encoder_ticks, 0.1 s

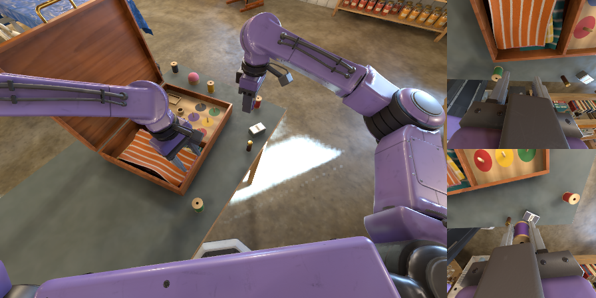R joints 92 35 100 88 -45 -126 39, 544 -142 162, 0 0 -100, 85 -52 0, 30. L joints 140 28 45 120 -27 -59 118, 386 59 128, -9 -23 -97, 71 -70 10, 50. Torso joints 681. Base. Camera 119 -8 583, 53 -7 -84, -12 -99 0
3089,2447,3184,3053,1536,620,2492,30,3641,2369,2564,3418,1742,1381,3387,50,681,0,0,2048

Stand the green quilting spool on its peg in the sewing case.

3090,2447,3184,3053,1536,620,2492,26,3693,2327,2593,3496,1712,1373,3394,50,680,0,0,2048
